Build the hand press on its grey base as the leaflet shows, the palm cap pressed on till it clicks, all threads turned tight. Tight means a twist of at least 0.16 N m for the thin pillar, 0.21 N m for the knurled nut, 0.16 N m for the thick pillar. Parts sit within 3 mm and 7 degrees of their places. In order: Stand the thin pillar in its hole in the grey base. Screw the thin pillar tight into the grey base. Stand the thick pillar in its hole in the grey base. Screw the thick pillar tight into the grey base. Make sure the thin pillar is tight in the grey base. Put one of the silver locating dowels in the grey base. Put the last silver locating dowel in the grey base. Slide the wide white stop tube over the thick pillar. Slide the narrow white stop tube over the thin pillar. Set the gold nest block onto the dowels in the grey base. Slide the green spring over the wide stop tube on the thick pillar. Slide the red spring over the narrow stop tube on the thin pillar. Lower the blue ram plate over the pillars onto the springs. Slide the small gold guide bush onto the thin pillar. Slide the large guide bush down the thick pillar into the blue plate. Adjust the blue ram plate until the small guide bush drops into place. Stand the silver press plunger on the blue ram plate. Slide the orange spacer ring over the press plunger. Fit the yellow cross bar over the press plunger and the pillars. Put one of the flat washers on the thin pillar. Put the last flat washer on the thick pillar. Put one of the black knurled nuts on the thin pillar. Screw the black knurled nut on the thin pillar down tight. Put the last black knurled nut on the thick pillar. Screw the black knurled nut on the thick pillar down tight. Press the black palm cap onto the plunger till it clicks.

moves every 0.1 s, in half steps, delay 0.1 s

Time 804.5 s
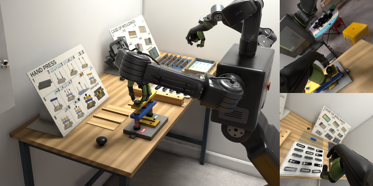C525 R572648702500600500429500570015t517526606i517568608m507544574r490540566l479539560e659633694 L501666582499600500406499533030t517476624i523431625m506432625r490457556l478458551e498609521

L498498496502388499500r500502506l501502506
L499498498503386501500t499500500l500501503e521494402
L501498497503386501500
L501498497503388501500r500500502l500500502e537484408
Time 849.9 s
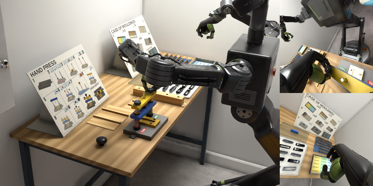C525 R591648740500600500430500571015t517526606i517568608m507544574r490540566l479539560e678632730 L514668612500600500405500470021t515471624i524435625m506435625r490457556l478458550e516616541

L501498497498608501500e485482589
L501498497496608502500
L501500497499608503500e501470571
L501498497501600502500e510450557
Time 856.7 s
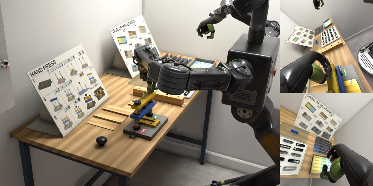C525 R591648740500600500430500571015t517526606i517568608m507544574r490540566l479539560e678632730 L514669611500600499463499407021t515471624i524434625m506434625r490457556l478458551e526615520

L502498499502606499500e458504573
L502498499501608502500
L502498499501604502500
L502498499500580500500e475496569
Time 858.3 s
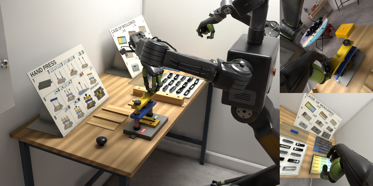C525 R591648740500600500430500571015t517526606i517568608m507544574r490540566l479539560e678633730 L514669612501600500436501577021t516471624i524435625m506435625r490457556l478458551e515609562

hold
L503496496499498503500t500483495i499509497m500507498
L503492496499488503500t500494498i500503499m500502499
L502486495499472503500t501501500i500499500m500499500
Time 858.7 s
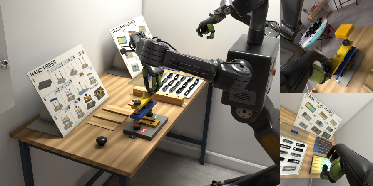C525 R591648740500600500430500571015t517526606i517568608m507544574r490540566l479539560e678633730 L514669612500600500434501575022t515472624i524435625m506435625r490457556l478458551e515609562

L502482495502438504500t501503500i500496500m500497500e502494468
L502482495502408504500t501504500i500494500m500495500e505492446
L501490493502392499500t500506500i500494500m500495500r500502504l500502503e507496432
L499496494502388499500t500504500i500497500r500501504l500501503e511502421
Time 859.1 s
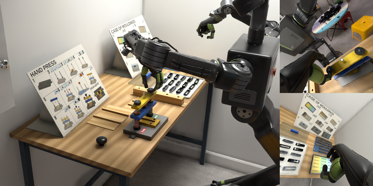C525 R591648740500600500430500571015t517526606i517568608m507544574r490540566l479539560e678632730 L515666611499600500403499525032t516477624i524429625m506430625r490458556l478458551e516608552

L498500496502388499500r500502507l501502506
L501500497502388499500l501501503e527500407
L501498497503388501500r500500504l501502504
L501498497503390501500t499500500m501499500r500500502
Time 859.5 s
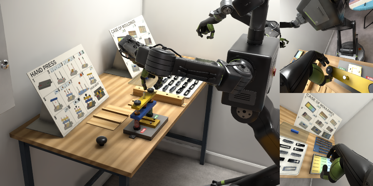C525 R591648740500600500430500571015t517526606i517568608m507544574r490540566l479539560e678633730 L514666611499600499416499446035t516479624i524428625m506429625r490460563l479461556e521608533

L503500496503390501500r500500502l500501502
L501500497503392501500r500500502l500500502
L501498497503402501500r500500502
L501498497503414501500e530504457
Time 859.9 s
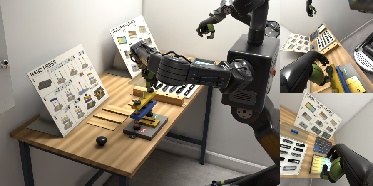C525 R591648740500600500430500571015t517526606i517568608m507544574r490540566l479539560e678633730 L515666611499600499478499402036t515479624i524428625m507428625r490459566l478461559e530608518

L502498499502424499500e519510471
L500500500502430499500
L500500500500436500500e507494492
L502498499501440502500
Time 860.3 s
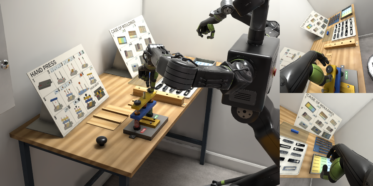C525 R591648740500600500430500571015t517526606i517568608m507544574r490540566l479539560e678632730 L515666611499600499530500405036t515479624i524428625m507428625r490459566l478461560e533608513

L502498499501440502500e495494509
L500498500502438499500
L500500500502432499500
L500500500500424500500
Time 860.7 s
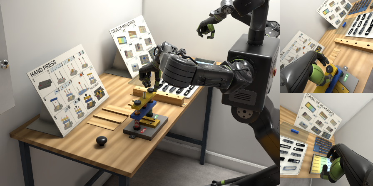C525 R591648740500600500430500571015t517526606i517568608m507544574r490540566l479539560e678632730 L515666611499600500569500428036t515479624i524428625m507428625r490459566l478461560e531606517

L500500500500412500500e474444576
L500500500502400499500
L498498501502394499500e476440618
L498502501500390500500
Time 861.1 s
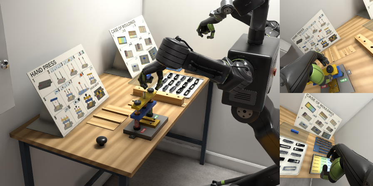C525 R591648740500600500430500571015t517526606i517568608m507544574r490540566l479539560e678632730 L515666611500600501599500490036t515479624i524428625m507428625r490459566l478461560e526594536

L499510498500388500500
L501518497500396500500e493478610
L501514497500434500500e502482570
hold
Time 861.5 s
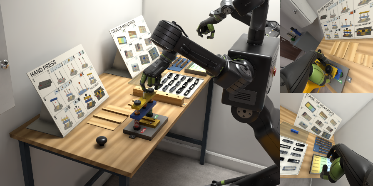C525 R591648740500600500430500571015t517526606i517568608m507544574r490540566l479539560e678632730 L515668612498600500584501555036t515479624i524428625m507428625r490459566l478461560e524589557

L500500496499496498500
hold
hold
hold
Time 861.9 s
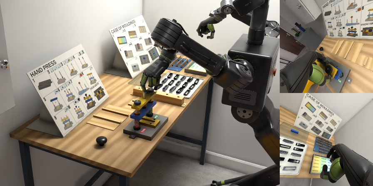C525 R591648740500600500430500571015t517526606i517568608m507544574r490540566l479539560e678632730 L515668611499600500583501556036t515479624i524428625m507428625r490459566l478461560e524589557

hold
hold
Lt500495500i500505500m500504500
L500500500501502497500
L500500500501504497500t500495500i500505500m500504500
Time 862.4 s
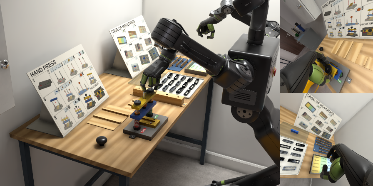C525 R591648740500600500430500571015t517526606i517568608m507544574r490540566l479539560e678632730 L515669612499600500583501556031t515476624i524430625m507430625r490459566l478461560e524589557

L500498500502508499500t500496500i500505500m500504500
L501498497500514500500t500496500i500505500m500504500
L501498497500526500500t500501500i500500499m500502500
L501500497500558500500t501491498i499504499m499503499r500500499l500500499
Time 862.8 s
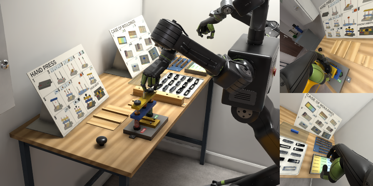C525 R591648740500600500430500571015t517526606i517568608m507544574r490540566l479539560e678632730 L515669612500600500587500549025t515474625i524434626m507433625r490459566l478461560e524590554

L501500497500590500500t501483495i499509497m499506497r500500497l501500498e508514414
L501498497501604502500t502477492i498512497m499509496l501499497
L501498497501606502500r500500497
L501498497500602500500i498512497m500510497r500500497l501500497e525550386
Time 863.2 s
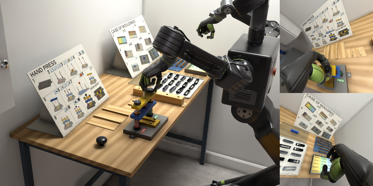C525 R591648740500600500430500571015t517526606i517568608m507544574r490540566l479539560e678632730 L515669612500600500599500486021t516471624i524434625m505434625r490459564l479461557e526596533

L499496498500592500500t501479493r500500497l500500498
L499496498501566502500r500500497l500500498
L500498500503540501500t500479493i498513496r500500497l500500498
L500498500500528500500e505524478
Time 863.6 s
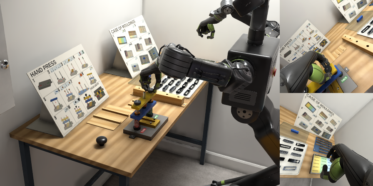C525 R591648740500600500430500571015t517526606i517568608m507544574r490540566l479539560e678633730 L515669612500600500575501434021t516471624i524434626m505435625r490460560l479461554e530604519

L500496500500526500500r500499497l500499498
L499498498500526500500
L499498498500528500500
L500498500499542498500
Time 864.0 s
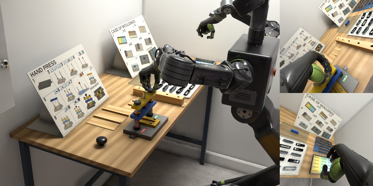C525 R591648740500600500430500571015t517526606i517568608m507544574r490540566l479539560e678632730 L515669612500600500561501421021t515471624i524435625m505435625r490459557l479460552e531608515

L500498500499556498500r499499499l500499499
L499498498500564500500
L501498497501566502500
L499498498500568500500
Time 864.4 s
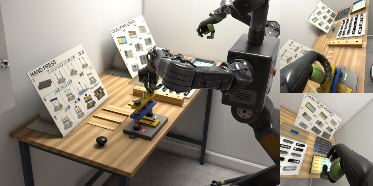C525 R591648740500600500430500571015t517526606i517568608m507544574r490540566l479539560e678632730 L515669612500600500525500403021t515471624i524435625m505435625r490458556l478459551e531612513

L500498500500568500500
L502498499502556499500
L502496499502540499500
L502496499500532500500e489500514
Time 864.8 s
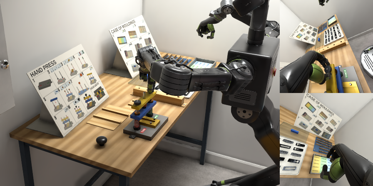C525 R591648740500600500430500571015t517526606i517568608m507544574r490540566l479539560e678632730 L515669612501600501482501402021t515471624i524435625m505435625r490458556l478459551e528615516

L502498499501530502500
L502498499501530502500
L502498499498536501500
L500498500498562501500e472500544
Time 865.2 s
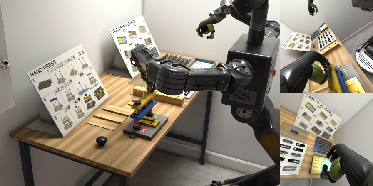C525 R591648740500600500430500571015t517526606i517568608m507544574r490540566l479539560e678632730 L515669611500600501460501408021t515471624i524435625m505435625r490458556l478459551e525616520

L500498500498590501500
L502498499500604500500e458500584
L502498499500608500500
L502498499500608500500e469498592
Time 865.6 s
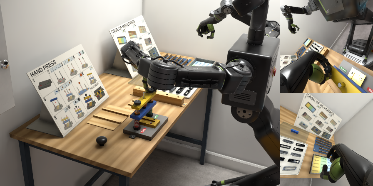C525 R591648740500600500430500571015t517526606i517568608m507544574r490540566l479539560e678632730 L514669611500600500413500452021t515471624i523435625m505435625r490458556l478459551e517616536

L502498499499608503500e476492593
L502498499499608503500t500479493i499511497m501509496r500499499e485484589
L502498499499608503500
L502498499499608503500e500470573
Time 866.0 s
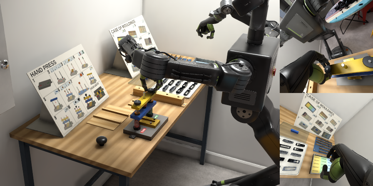C525 R591648740500600500430500571015t517526606i517568608m507544574r490540566l479539560e678633730 L514669612501600501404500529021t515471624i524435625m506435625r490457556l478459551e514615554

L504498498499602503500e507456561
L503498496499564503500
L501498497498524501500
hold
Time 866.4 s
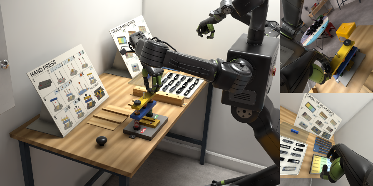C525 R591648740500600500430500571015t517526606i517568608m507544574r490540566l479539560e678632730 L514669612501600501436500577021t515471624i525435625m507435625r490457556l478459551e514609562

hold
L503492496500488504500t500484495i498509497m499507497
L504486494500470504500t500494499i499503499m500502499
L504482494502436504500t500501500i500499500m500499500e504490467
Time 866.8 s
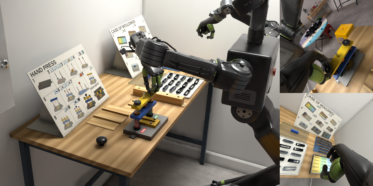C525 R591648740500600500430500571015t517526606i517568608m507544574r490540566l479539560e678632730 L514669612500600500432500573022t514472624i525435625m507435625r490457556l478459551e514609561

L503480496501406502500t501502500i500496500m500497500e507488450
L502486495501392502500t501504499i500495500m500494500e507500435
L499496494502388499500t501506500i500494500r500502504l500500503e510504420
L498500496502386499500t500504500r500501504l500501503
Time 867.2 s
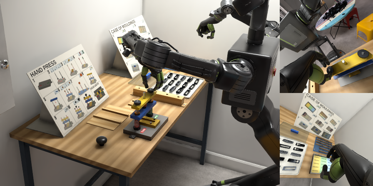C525 R591648740500600500430500571015t517526606i517568608m507544574r490540566l479539560e678632730 L515666612499600500401499515029t515475624i525431625m507431625r490457556l478459551e516608548

L498500496502388499500i499498500r500502507l501502506e527498407
L500500496503388501500l500501503
L500500496503388501500r500500504l500500503
L501500497502388499500r500500502l500500502
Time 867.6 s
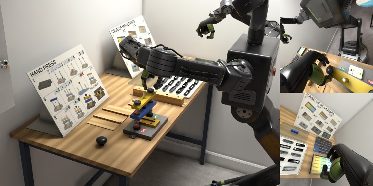C525 R591648740500600500430500571015t517526606i517568608m507544574r490540566l479539560e678632730 L515666611499600499422499438035t515478624i524428625m507429625r490460563l478460556e523608528

L501500497502392499500r500500502
L501498497503402501500r500500502
L502498499503414501500r500500502l501500501e531504454
L502498499503426501500e520514468
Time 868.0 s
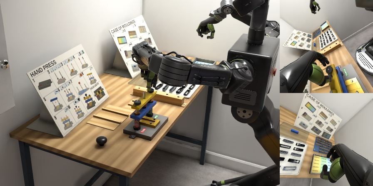C525 R591648740500600500430500571015t517526606i517568608m507544574r490540566l479539560e678632730 L515666611499600499486499401035t515478624i524428625m507429625r490459565l478460558e531608516

L502500499503432501500
L502500499500436500500l500501501e506500490
L500498500500440500500
L499498498502440499500
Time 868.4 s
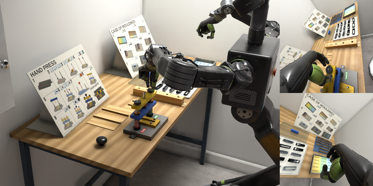C525 R591648740500600500430500571015t517526606i517568608m507544574r490540566l479539560e678632730 L515666611499600500534500406035t515478624i524428625m507429625r490460566l479461559e533609513

L500498500503440501500
L500500500500432500500
L500500500500424500500
L500498500502412499500
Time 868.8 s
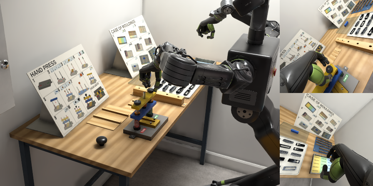C525 R591648740500600500430500571015t517526606i517568608m507544574r490540566l479539560e678632730 L515666611499600500573500432035t515478624i524428625m507429625r490460566l478461560e530603520

L500498500502402499500e473444597
L500500500500394500500
L500500500500390500500e480448625
L498510501502388499500
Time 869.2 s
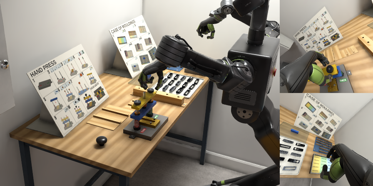C525 R591648740500600500430500571015t517526606i517568608m507544574r490540566l479539560e678633730 L515666611499600500600501498035t515478624i524428625m507429625r490460566l478461560e525593542

L499518498500394500500e490476613
L501516497500430500500e498484574
L501506497500472500500e501492530
L500500496499494498500
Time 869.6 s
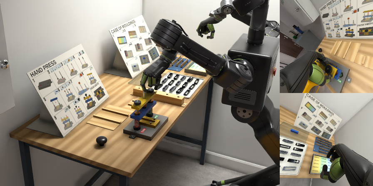C525 R591648740500600500430500571015t517526606i517568608m507544574r490540566l479539560e678632730 L515669612498600500583501556035t515478624i524428625m507429625r490460566l478461560e524589557

L500498496
hold
hold
hold
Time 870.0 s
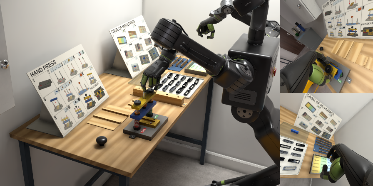C525 R591648740500600500430500571015t517526606i517568608m507544574r490540566l479539560e678632730 L515669611499600500582501557035t515478624i524428625m507429625r490460566l478461560e524589558

hold
L499500498502502499500
L497500499501502497500
hold
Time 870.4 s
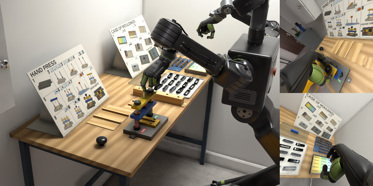C525 R591648740500600500430500571015t517526606i517568608m507544574r490540566l479539560e678632730 L515669612499600500583500556035t515478624i524428625m507429625r490460566l478461560e523590557

hold
hold
Lt500495500i500505500m499504500
hold
Li500505500m500504500
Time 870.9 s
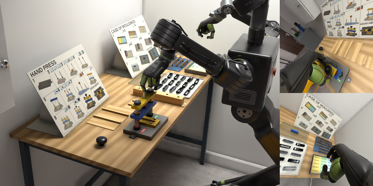C525 R591648740500600500430500571015t517526606i517568608m507544574r490540566l479539560e678632730 L514669612500600500583500556031t515476624i524431625m506430625r490460566l478461560e523590557

Lt500496500i500505500m500504500
Lt500501500i500505500m500504500
Lt500500499i500501500m500499500
Lt501484496i499507498m500506498r500500498l501499499
Lt503469489i498514495m499512495r500500497l501500497
Lt505460482i497520492m499518492
